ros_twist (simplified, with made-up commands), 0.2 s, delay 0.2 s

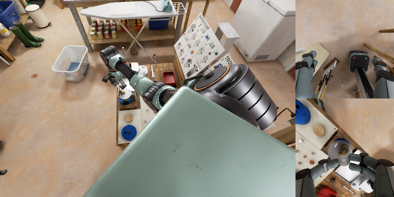R 576 -342 1003, 0 0 -100, 100 4 0, 20, tips 0 -21 129, 12 16 130, -12 16 131. L 552 337 1086, 0 0 -100, 0 -100 0, 126, tips 0 75 145, 12 -74 147, -12 -74 147. Base. Head -50 57. Camera 101 -54 1674, 35 -42 -84, -76 -64 0

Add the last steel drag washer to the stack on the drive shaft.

right_twist: {linear: {x: 0.004, y: 0.006, z: -0.015}, angular: {x: 0.01, y: -0.01, z: 0.00}}
right_gripper: {position: 0.005}
right_thumb: {thumb_x: 0.000, thumb_y: 0.000, thumb_z: 0.000}
right_index: {index_x: 0.000, index_y: 0.000, index_z: 0.000}
right_middle: {middle_x: 0.000, middle_y: 0.000, middle_z: 0.000}
left_twist: {linear: {x: 0.000, y: 0.000, z: 0.000}, angular: {x: 0.00, y: 0.00, z: 0.00}}
left_gripper: {position: 0.126}
left_thumb: {thumb_x: 0.000, thumb_y: 0.000, thumb_z: 0.000}
left_index: {index_x: 0.000, index_y: 0.000, index_z: 0.000}
left_middle: {middle_x: 0.000, middle_y: 0.000, middle_z: 0.000}
cmd_vel: {linear: {x: 0.000, y: 0.000}, angular: {z: 0.00}}
head: {pan: 0.00, tilt: 0.00}
